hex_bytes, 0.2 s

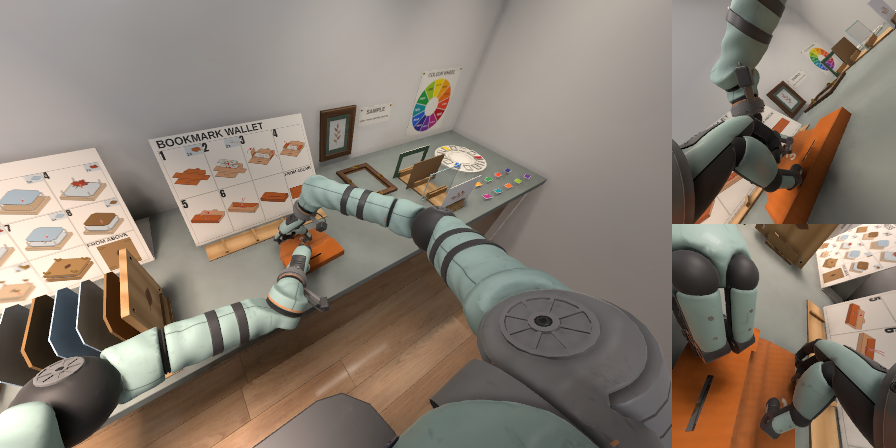R -86 566 463, 17 98 2, -98 18 -8, 30, tips 13 10 91, 13 68 91, 5 37 62. L -47 543 396, 4 81 58, -6 58 -81, 0, tips 15 -23 102, 16 -27 66, 5 -30 61. Base. Camera 579, 4 72 70, 100 -6 0

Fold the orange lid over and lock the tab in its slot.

86A79E758800800800A11800800800800800800800800800800800800800800800F4D800800800800800800800800800800800800
